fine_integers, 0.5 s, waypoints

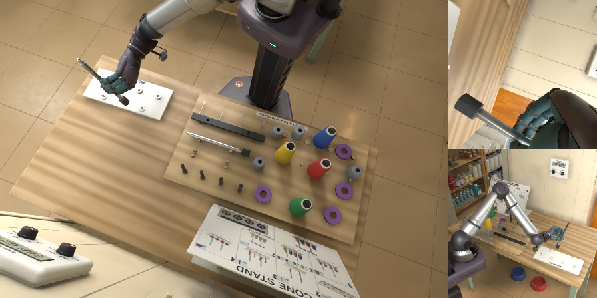R 640 -210 154, 76 -51 -40, 55 83 0, 8, tips 16 34 124, 21 58 125, 4 57 125, -13 55 122, -27 54 109. Base. Camera 764 361 871, -27 -20 -94, -65 76 2
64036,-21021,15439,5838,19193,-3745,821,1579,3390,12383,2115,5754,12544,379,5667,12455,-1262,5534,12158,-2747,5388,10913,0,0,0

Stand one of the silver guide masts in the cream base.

65528,-30221,14338,4094,17461,-4300,0,1506,4886,11883,2046,4753,12178,395,5427,12338,-1202,5341,12045,-2755,5403,10939,-5,9,3
